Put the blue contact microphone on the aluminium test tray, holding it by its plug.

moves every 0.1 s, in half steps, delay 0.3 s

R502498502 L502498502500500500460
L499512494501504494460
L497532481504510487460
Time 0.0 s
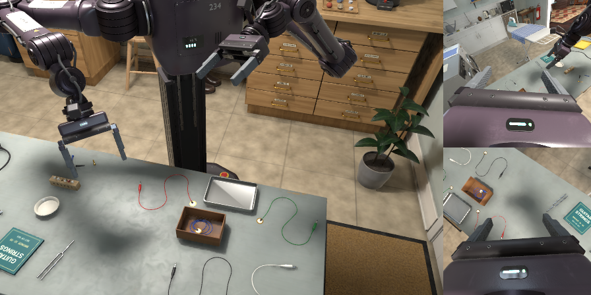C543 R427660393529584454412504452110e355599478 L497606413439531427434531569110e590633486

L495550471508514479460
L494564462510518475460
L493568458511522473460
L493568458511524473460
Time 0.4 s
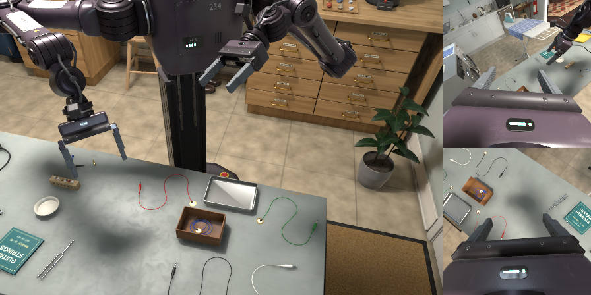C543 R427660393529584454412504452110e355599478 L496613408438540432442534574078e589632484

L493568460510526475464e484474463
L494568462510526477500e488464463
L497566461510526479500
L495564461509528481500
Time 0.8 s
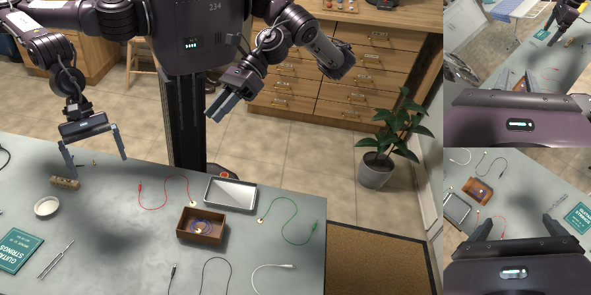C543 R427660393529584454412504452110e355599478 L494629398436557448464537586020e585628476

L493566460509530481500e470452452
L493566460509530483500e472432452
L497564461511530486500e458430448
L496564463510532488500e441436445
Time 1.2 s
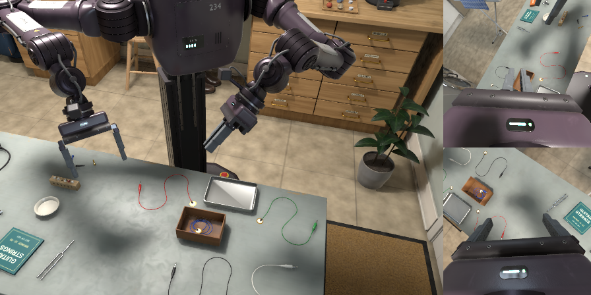C543 R427660393529584454412504453110e355599478 L493644389437570467489534593013e580619466

L496556465508528489500e430444447
L499542473507520493500e434454458
L500524486505512495500e450472475
L503508496e476488486
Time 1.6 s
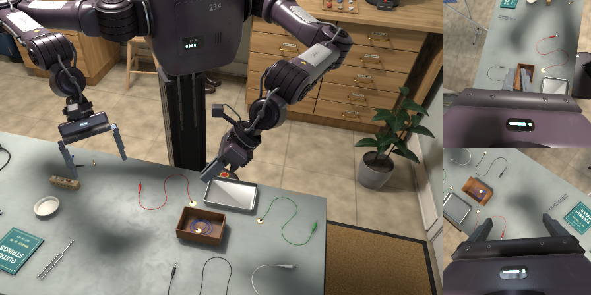C543 R427661393529584454412504453110e355599478 L491658380439578488515526595013e568606455

hold
hold
L502498502
hold
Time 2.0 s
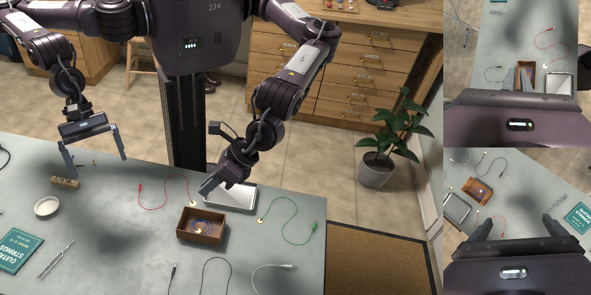C543 R427660393529584454412504452110e355599478 L491662378440580493521524595013e563602452

hold
L501498506
L501496506
hold
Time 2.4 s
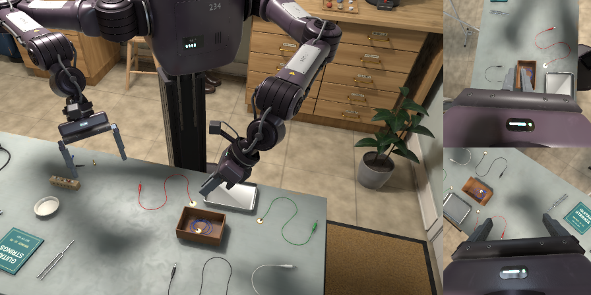C543 R427661393529584454412504452110e355599478 L491662377440580493520524595013e563602452

hold
hold
R500502502 L499504504
R499514504e501516496 L501514504e496514497
R501528504e501534496 L501528504e496530497
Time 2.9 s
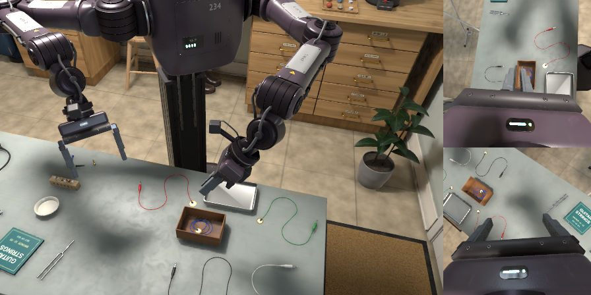C543 R427660393529584454412504452110e355599478 L491661378440580493520524595013e563602452

R502540502e499546494 L502540502e494544497
R502548502e499546494 L500548502e494548497
R500556502e499544496 L500556502e494552497
R502552502e501544496 L501552504e496550499
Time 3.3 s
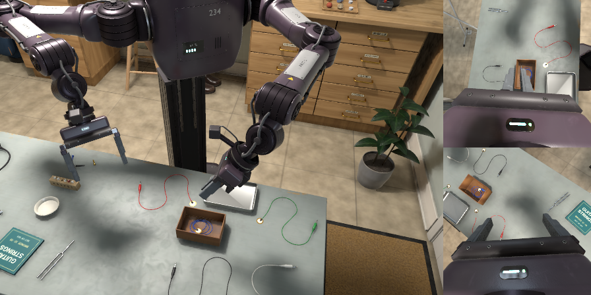C543 R427667393529584454412504452110e355605478 L491668378440580493520524595013e563608452

R501546504e499544496 L501546504e496546499
R501540504e499544496 L502542502e496544497
R500540502e499544496 L501542504e494544497
R500538502e499540494 L501536504e496540497
